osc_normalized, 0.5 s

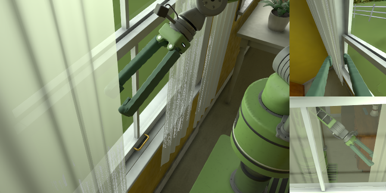R 432 551 1423, 33 72 -61, 91 -42 0, 55. Camera 112 949 1929, 38 -61 -70, -85 -53 0

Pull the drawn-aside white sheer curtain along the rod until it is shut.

[0.000, 0.000, 0.000, 0.000, 0.000, 0.000, 0.84]
